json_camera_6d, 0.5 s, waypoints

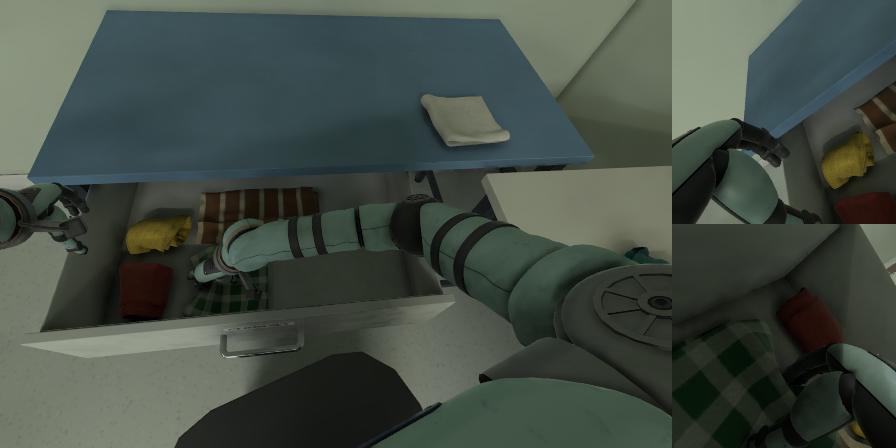R -258 128 677, -7 42 90, -99 6 -11, 52, tips 12 7 107, 17 68 106, 3 76 105. L -378 6 453, -8 50 86, 39 81 -43, 58, tips 12 -4 104, 18 -75 106, 4 -75 105. Base. Head -24 50. Camera 1296, 8 -50 -86
{"right": {"position": [-0.258, 0.128, 0.677], "rotation": [0.102, 0.906, -0.411, -0.992, 0.062, -0.110], "gripper": 0.052, "thumb": [0.012, 0.007, 0.107], "index": [0.017, 0.068, 0.106], "middle": [0.003, 0.076, 0.105]}, "left": {"position": [-0.378, 0.006, 0.453], "rotation": [0.916, -0.306, 0.259, 0.393, 0.812, -0.431], "gripper": 0.058, "thumb": [0.012, -0.004, 0.104], "index": [0.018, -0.075, 0.106], "middle": [0.004, -0.075, 0.105]}, "base": [0.000, 0.000, 0.000], "head": [-0.419, 0.873]}

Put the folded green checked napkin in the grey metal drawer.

{"right": {"position": [-0.265, 0.129, 0.677], "rotation": [0.102, 0.906, -0.411, -0.992, 0.061, -0.112], "gripper": 0.058, "thumb": [0.012, 0.002, 0.105], "index": [0.017, 0.070, 0.106], "middle": [0.004, 0.075, 0.105]}, "left": {"position": [-0.378, 0.005, 0.453], "rotation": [0.916, -0.306, 0.260, 0.393, 0.812, -0.431], "gripper": 0.058, "thumb": [0.012, -0.005, 0.104], "index": [0.018, -0.075, 0.106], "middle": [0.004, -0.075, 0.106]}, "base": [0.000, 0.000, 0.000], "head": [-0.418, 0.873]}
